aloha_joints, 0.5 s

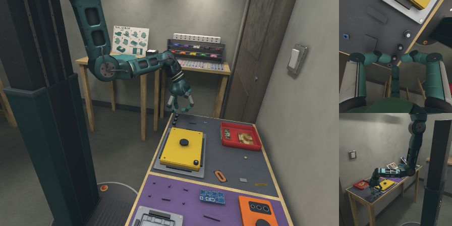R joints -46 1 97 -32 -73 -127, 361 216 893, 0 -1 -100, -100 7 0, 25, tips 0 -20 137, 18 11 137, -18 10 136. Torso joints 829. Base. Camera 456 -562 1305, -15 87 -48, 98 20 6
[-0.812, 0.020, 1.690, -0.550, -1.269, -2.217, 0.17, 0.000, -0.020, 0.137, 0.018, 0.011, 0.137, -0.018, 0.010, 0.136, 0.829, 0.000, 0.000, 0.000]

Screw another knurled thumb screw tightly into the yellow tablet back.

[-0.854, 0.043, 1.503, -0.575, -1.115, -2.144, 0.17, 0.000, -0.020, 0.137, 0.018, 0.010, 0.137, -0.018, 0.010, 0.136, 0.829, 0.000, 0.000, 0.000]
